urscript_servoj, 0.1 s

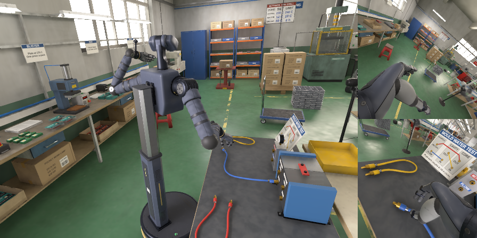R joints -6 39 -36 111 -9 -59 82, 412 -225 72, 10 18 -98, 91 -41 2, 28, tips 15 25 124, 24 68 125, 7 69 125, -10 40 66, -22 39 59. L joints 116 136 -40 138 107 -77 100, 228 433 712, 87 -40 -31, -40 -91 4, 96, tips 15 12 123, 21 -106 124, 4 -106 125, -13 -107 122, -28 -104 102. Torso joints 884. Base. Camera -612 -1141 867, 51 77 -38, 82 -57 -6
servoj([-0.1110, 0.6893, -0.6299, 1.9458, -0.1509, -1.0297, 1.4325]) # right
rq_move(180) # right
set_thumb([0.015, 0.025, 0.124]) # right
set_index([0.024, 0.068, 0.125]) # right
set_middle([0.007, 0.069, 0.125]) # right
set_ring([-0.010, 0.040, 0.066]) # right
set_little([-0.022, 0.039, 0.059]) # right
servoj([2.0233, 2.3760, -0.6982, 2.4066, 1.8741, -1.3501, 1.7520]) # left
rq_move(0) # left
set_thumb([0.015, 0.012, 0.123]) # left
set_index([0.021, -0.106, 0.124]) # left
set_middle([0.004, -0.106, 0.125]) # left
set_ring([-0.013, -0.107, 0.122]) # left
set_little([-0.028, -0.104, 0.102]) # left
set_torso([0.884])
set_base([0.000, 0.000, 0.0000])

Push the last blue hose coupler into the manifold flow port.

servoj([-0.1009, 0.6862, -0.6419, 1.9187, -0.1456, -0.9972, 1.4160]) # right
rq_move(179) # right
set_index([0.023, 0.069, 0.125]) # right
set_little([-0.021, 0.039, 0.059]) # right
servoj([2.0234, 2.3759, -0.6998, 2.4065, 1.8730, -1.3495, 1.7518]) # left
